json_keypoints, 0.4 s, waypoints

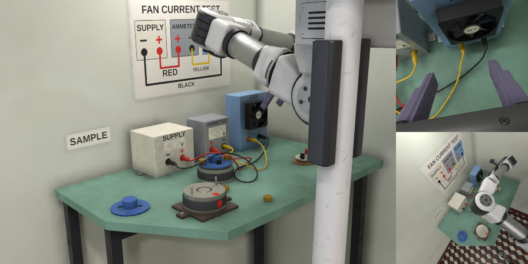R 712 -358 176, 58 3 -81, 5 -100 0, 66. Base. Camera -249 675 435, 77 -59 -24, -61 -79 -3
{"arm": {"points": [641.9, -361.7, 273.9, 709.6, -315.3, 176.4, 714.1, -401.4, 176.5]}, "base": [0.0, 0.0, 0.000]}

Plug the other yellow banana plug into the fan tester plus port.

{"arm": {"points": [639.8, -361.9, 277.4, 707.3, -315.3, 179.8, 711.8, -401.3, 179.9]}, "base": [0.3, -0.1, 0.000]}
